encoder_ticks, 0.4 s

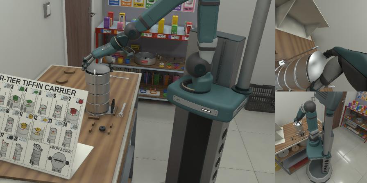R joints 58 -5 138 -1 -25, 293 -374 1122, -10 -33 -94, 78 -61 13, 96, tips 15 -15 122, 21 111 122, 4 106 126. Torso joints 701. Base. Camera 1176 459 1620, -74 -51 -45, -59 80 6
2707,1996,3621,2032,1761,96,15,-15,122,21,111,122,4,106,126,701,0,0,2048

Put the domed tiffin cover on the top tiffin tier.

2706,2001,3624,2022,1761,94,15,-9,123,20,107,123,4,101,126,701,0,0,2048
